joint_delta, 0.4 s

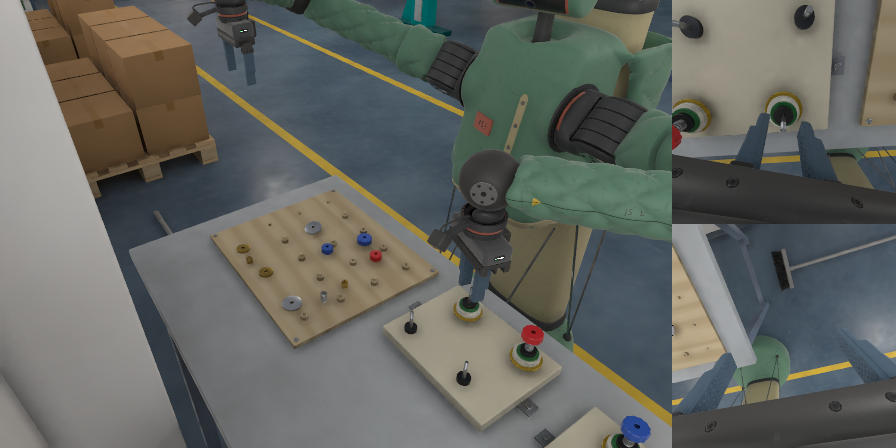R joints 125 64 -100 112 -68 104 -131, 645 -367 1091, 0 0 -100, 0 -100 0, 110. L joints 131 70 -122 132 104 -86 42, 548 341 908, 0 0 -100, -26 -97 0, 32. Torso joints 465. Camera 1048 765 1497, -40 -70 -59, -86 52 -3

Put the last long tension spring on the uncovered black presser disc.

R499500500499500500500500 L468401521437525538562487
